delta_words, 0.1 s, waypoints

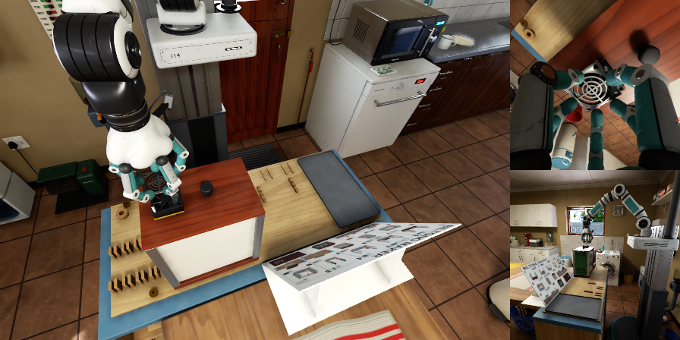R -177 386 295, 0 100 1, 33 1 -94, 49, tips 0 -36 146, 33 -10 145, 16 26 144, -16 26 144, -32 -10 145. Base. Camera 757, 3 76 65, 100 -4 0

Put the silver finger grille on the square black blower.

R right 7 down 3 near 11 cw 1 close 15t500508497i490502496m498492497r502493497l510503496 B500500500
